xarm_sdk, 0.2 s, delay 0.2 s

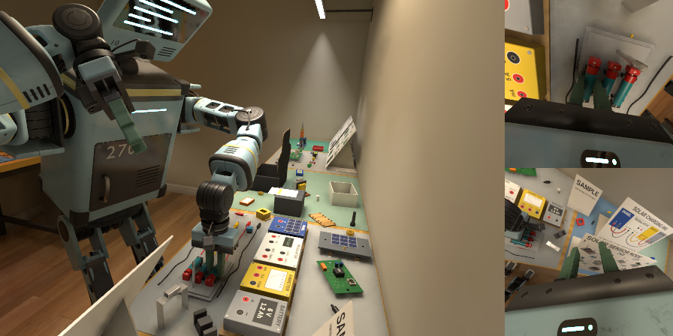R 464 -250 405, 62 1 -78, 62 -61 49, 36. L 454 -36 30, 1 1 -100, -96 -29 -1, 17. Base. Camera 870 -529 505, -52 81 -29, 83 55 5
right.set_servo_cartesian([464.0, -249.8, 404.9, 148.2, -22.5, 59.0])
right.set_gripper_position(277)
left.set_servo_cartesian([454.1, -36.5, 30.0, -179.4, 0.2, -73.2])
left.set_gripper_position(130)
base.move(0.0, 0.0, 0.0)

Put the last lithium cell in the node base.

right.set_servo_cartesian([465.4, -250.5, 404.5, 148.2, -22.5, 59.0])
left.set_servo_cartesian([452.9, -34.8, 13.0, -179.9, 0.8, -73.2])
left.set_gripper_position(0)
base.move(0.1, -0.2, 0.0)
